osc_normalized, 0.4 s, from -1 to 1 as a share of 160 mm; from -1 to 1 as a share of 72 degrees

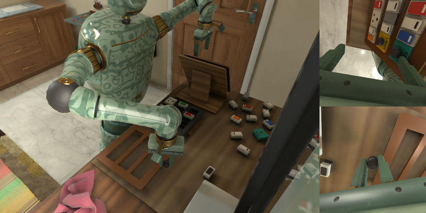R 559 -310 110, 1 -1 -100, -87 -49 0, 22. L 363 286 250, 0 0 -100, 0 -100 0, 110. Base. Camera 814 -682 740, -46 62 -64, 80 60 -1

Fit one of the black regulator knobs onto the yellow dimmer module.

[-0.380, 0.550, 0.002, -0.004, 0.003, -0.283, 0.77, 0.000, 0.000, 0.000, 0.000, 0.000, 0.000, -1.00, 0.000, 0.000, 0.000]
